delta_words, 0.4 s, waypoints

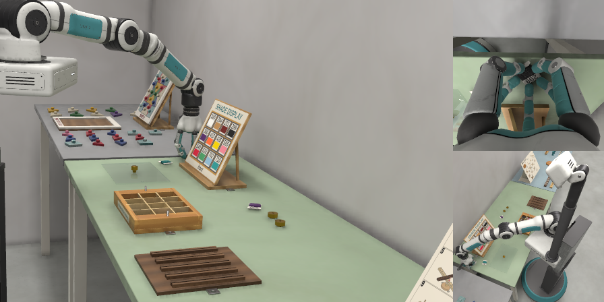R -109 517 2266, 0 100 0, 85 0 -53, 32, tips 0 -24 144, 23 -8 145, 13 20 145, -13 21 145, -23 -8 146. Base. Camera 1394, 1 21 98, 100 -6 0

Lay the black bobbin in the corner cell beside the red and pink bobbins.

R left 6 up 30 near 4 ccw 1 close 15t500499500i494502498m500497499r501496499l506502497 B500500500
